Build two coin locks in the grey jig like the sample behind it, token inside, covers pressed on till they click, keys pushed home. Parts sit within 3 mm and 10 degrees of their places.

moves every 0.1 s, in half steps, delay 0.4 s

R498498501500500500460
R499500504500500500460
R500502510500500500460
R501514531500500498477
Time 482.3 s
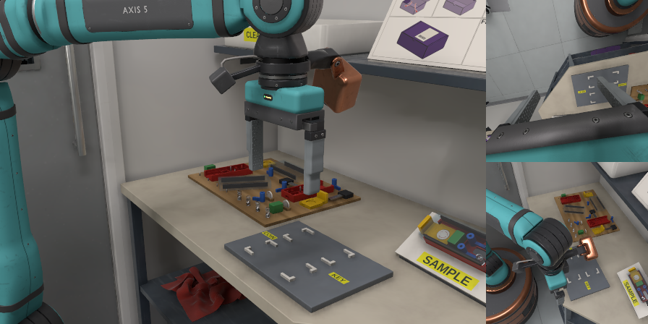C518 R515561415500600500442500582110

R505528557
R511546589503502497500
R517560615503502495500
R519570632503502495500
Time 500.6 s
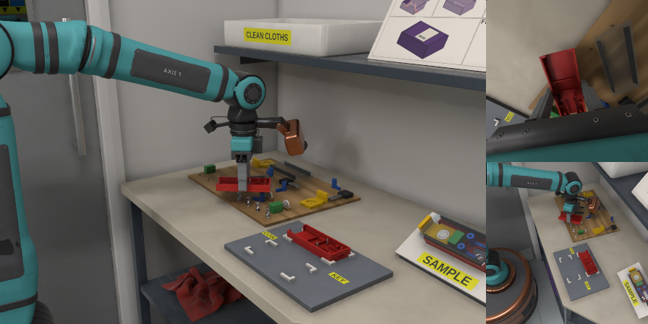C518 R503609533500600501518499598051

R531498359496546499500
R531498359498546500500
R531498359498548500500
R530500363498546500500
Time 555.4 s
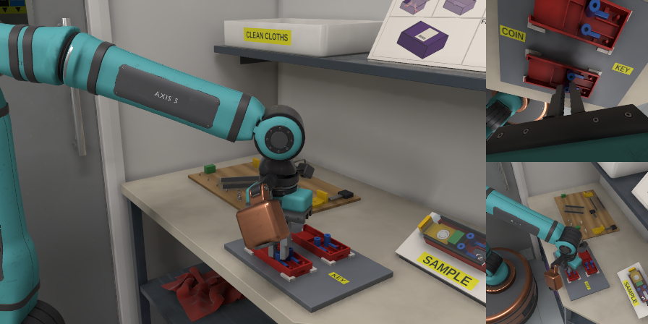C518 R517614459500600500590500456011

R498498501500486500500
R498498501500486498500
R498498500500486498500
R498498500500486498500
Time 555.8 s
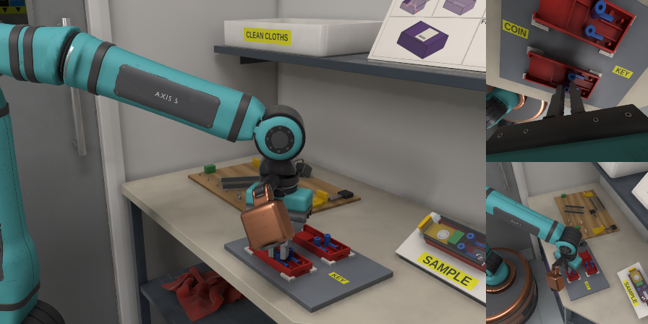C518 R517614459499600500593501463011

R498498500500484500500
R498498500498484500500
R498498501498486500500
R498498501500490500500
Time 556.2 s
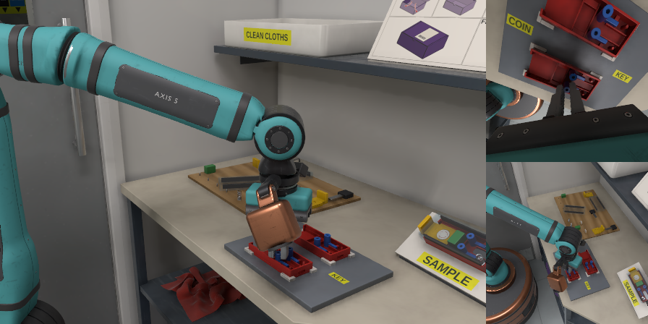C518 R517614459500600500596500471012

hold
hold
hold
hold
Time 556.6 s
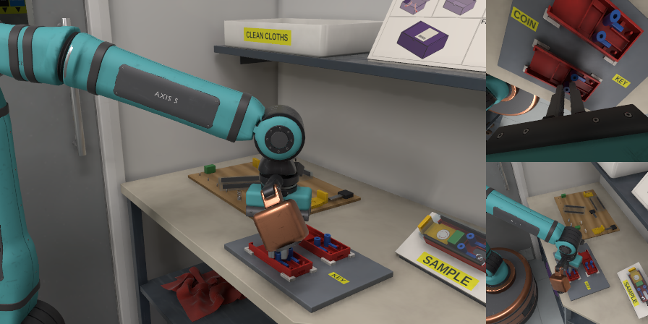C518 R517614459500600500598500480012

hold
hold
R498498501
hold
hold
R498498501500500500510
R498498501500500500505
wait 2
R498494500
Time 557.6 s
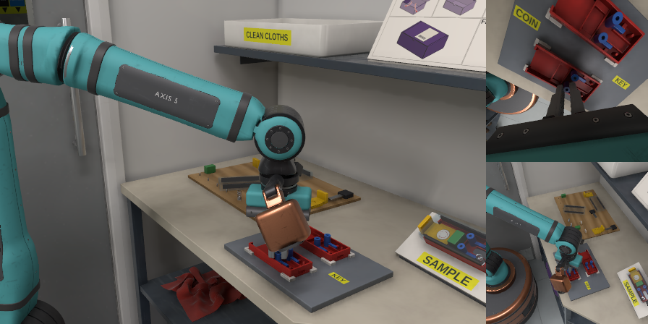C518 R517614459500600500598500481012

R498486500
R498476501
R499468506500498498500
R497470520500490498500
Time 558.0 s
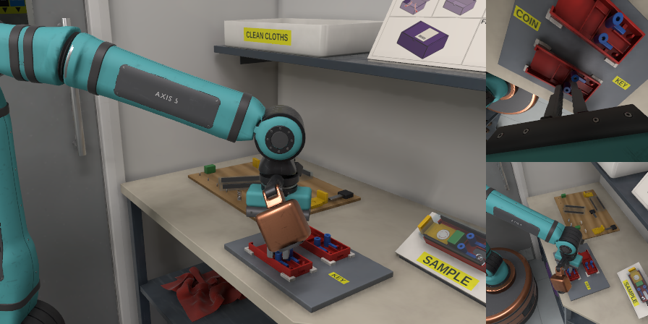C518 R517614459499600500598501481017

R495482544500476500500
R493492577500460500506
R492498609500444500500
R491498630500432500500
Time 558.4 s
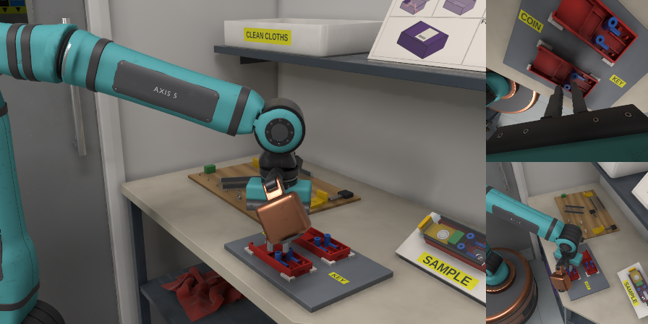C518 R517609460500600500598500483017

R490498642500424500500
R489498646502422499500
R489500646502424499500
R489504635502430499500
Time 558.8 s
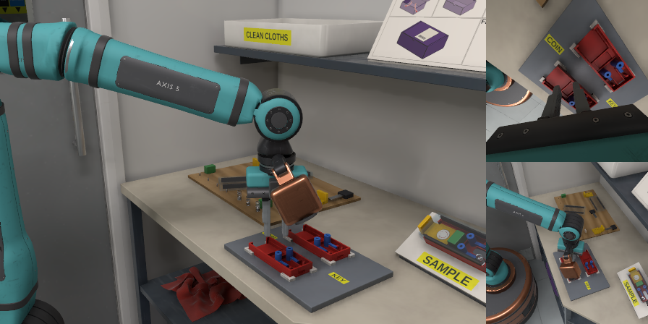C518 R516609477500600499599500514023

R491512619502438500500
R494514589502452500500
R496512557502470500500
R497506528502486500500
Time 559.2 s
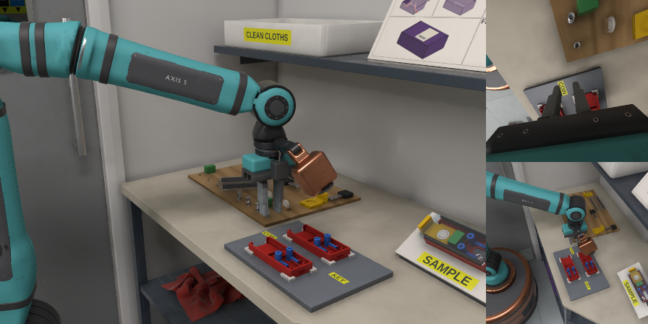C518 R515609503500600499581500558023

hold
hold
hold
hold
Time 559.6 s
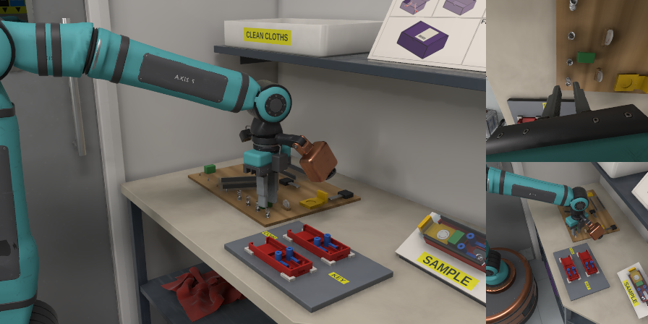C518 R514612516500600499566501575023

hold
hold
R499498498
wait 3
R500500500500498498500
R500504500
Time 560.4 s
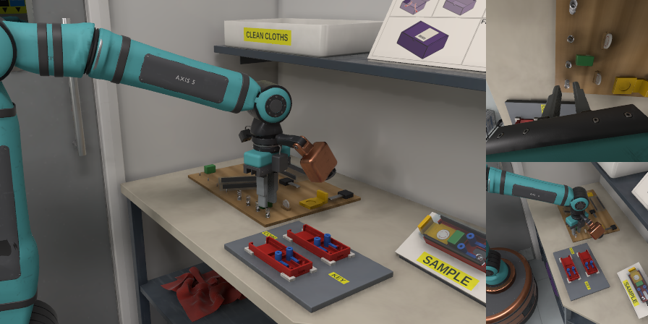C518 R515612516500600500566500575023

R500508500
R498512500
R498514500
R498512500
R498508500
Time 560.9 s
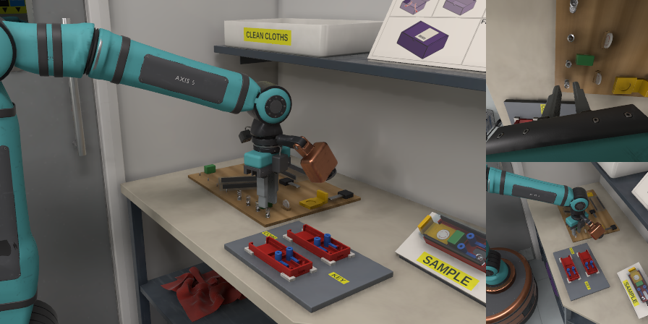C518 R515613516500600500565500576023

R498504500
hold
hold
R498498500500502500485
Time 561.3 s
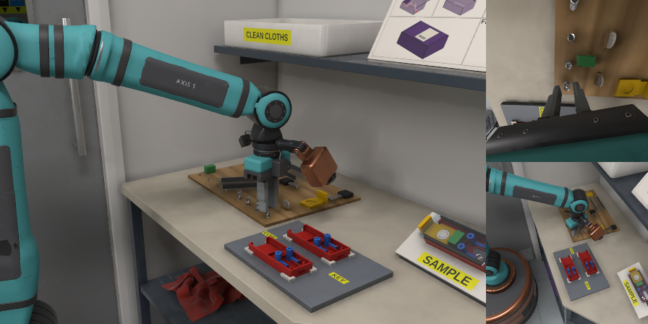C518 R515615516500600500565500576023

hold
hold
hold
hold
